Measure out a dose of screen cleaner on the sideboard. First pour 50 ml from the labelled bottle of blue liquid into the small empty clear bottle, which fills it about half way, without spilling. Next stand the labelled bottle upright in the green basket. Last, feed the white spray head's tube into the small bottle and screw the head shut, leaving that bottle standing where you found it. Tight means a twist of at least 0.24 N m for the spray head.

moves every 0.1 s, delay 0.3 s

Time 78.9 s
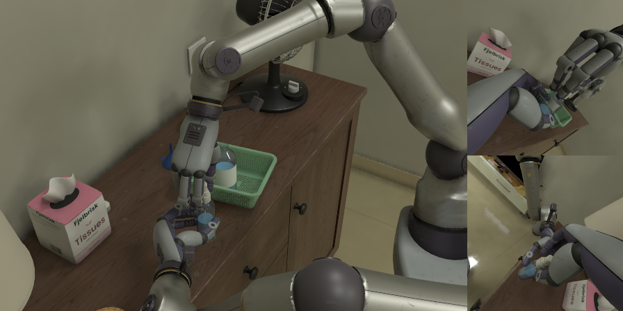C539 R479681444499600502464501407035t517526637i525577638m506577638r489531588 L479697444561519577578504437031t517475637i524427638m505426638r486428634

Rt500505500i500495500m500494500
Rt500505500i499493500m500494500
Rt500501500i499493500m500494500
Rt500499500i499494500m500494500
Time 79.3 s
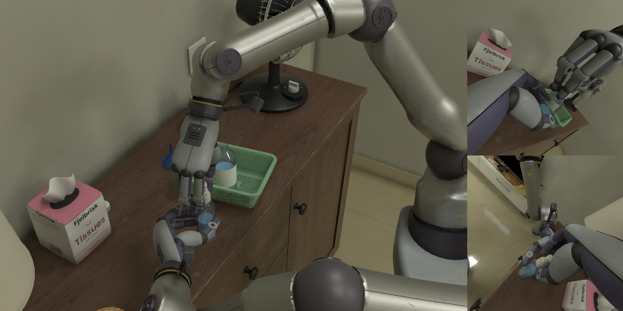C539 R479681444498600503464502407026t517530637i524574638m506572638r489531588 L479697444561519577578504437031t516475637i524427638m505426638r486428634

Ri500498500m500494500
Rm500494499
Rt500505499i500497499m500499499
Rt500511498i500494498m500498498r500499497
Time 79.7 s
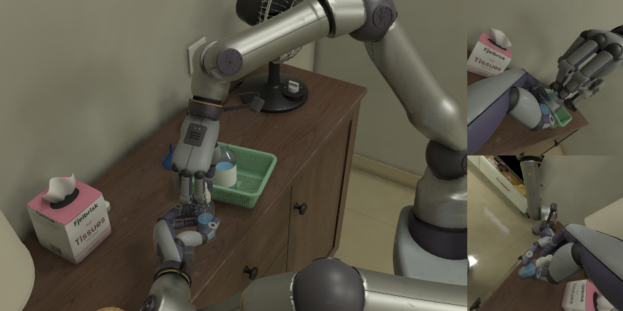C539 R479681444498600503464502407019t517530637i524567639m506565638r489531588 L479697444561519577578504437031t516475637i524427638m505426638r486428634

Rt501513497i499493498m500497498r500498495
hold
Rm500495498r500499495
Rr500499495
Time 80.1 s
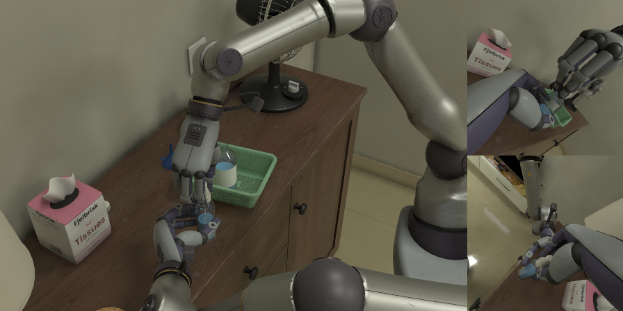C539 R479681444498600503464502407017t517531637i524566638m506564638r489530587 L479697444561519577578504437031t516475637i524427638m505426638r486428634

Ri499492498r500499495
Rr500499495
Rt500513496m500494497r500499495 Lt501468489m500511496
R500500500500505500500t501521493i499488495m500490495r500500495
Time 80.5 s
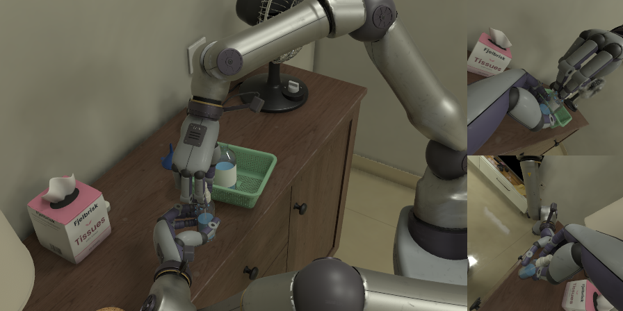C539 R479681444498600503464502407017t517532637i524567638m506564638r489528580 L479697444561519577578504437031t516475637i524427638m506426638r486428634

R500501500500511500500t502529490i499484494m500486493r500500496
R500501501500520501500t503529489i499483493r500500496
R499501502501529501500t503530489m500486493r500500497
R500500501500531501500t504533487i498481493m500485492
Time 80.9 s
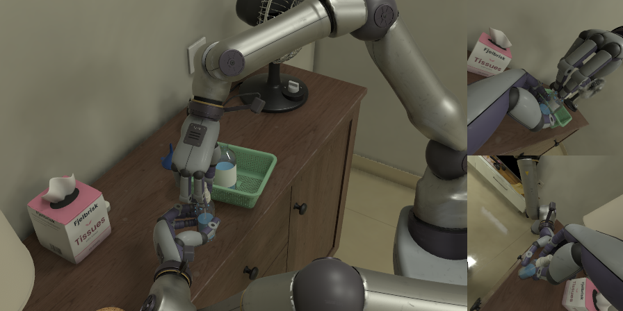C539 R479681444498600503459502409015t517532637i524566638m505563638r489527575 L479697444561519577578504437031t516474637i524427638m505426638r486428634

R499501501500528501500t504533487m500484492
R500501501500525501500r500500499
R499501501500524501500i498480492m500485492
R499500501500524501500
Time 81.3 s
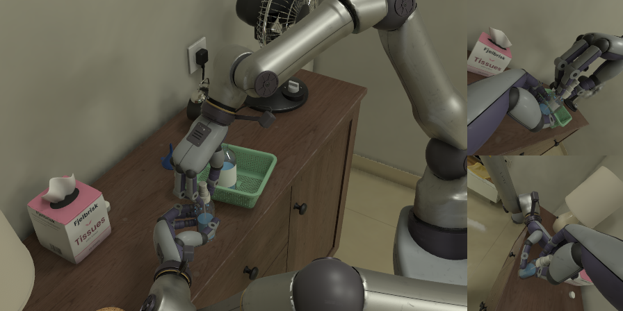C539 R479681445498600503427501432014t516533637i524566638m505562637r489528571 L479697444562519577577504437031t516474637i524427638m505426638r486427634

R499501501500524501500
R500500502500527502500
R499500502500531502500
R499500502500527502500
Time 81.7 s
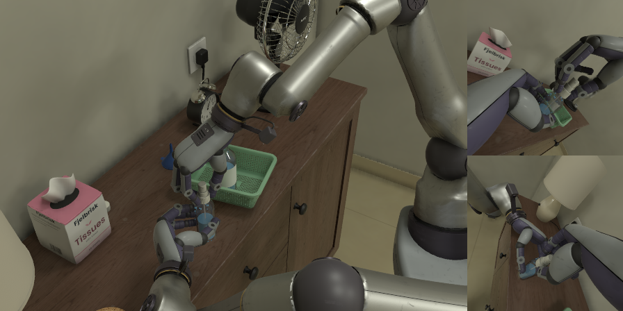C539 R479681444499600503408500461014t517533637i524566638m505562638r489528570 L479697444562519577577504437031t516474637i524427638m506426638r486427634

R499500501500520501500
R499500501500511500500
hold
hold
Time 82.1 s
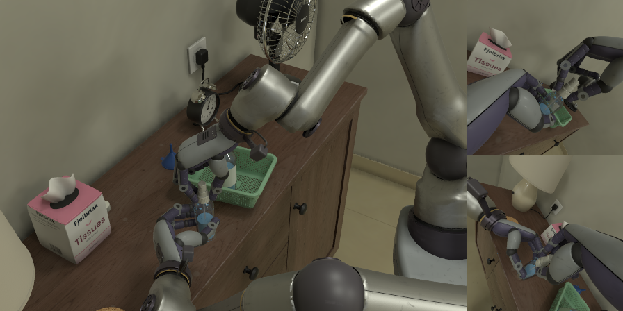C539 R479681445498600502400498499014t517533637i524566638m505562638r489528570 L479697444561519577578504437031t516474637i524427639m505426638r486427634

hold
R500501501501506501500
R500501501500514501500
R500500501500522501500
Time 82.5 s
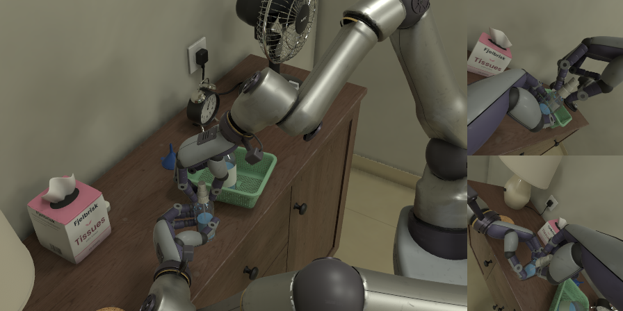C539 R479681445498600502400498506014t516533637i524566638m506562638r489528570 L479697444561519577578503437031t516474637i524427639m505426638r486427634

R500500501500528501500
R500500500500531501500
R500501501500530501500
R500501501500525500500
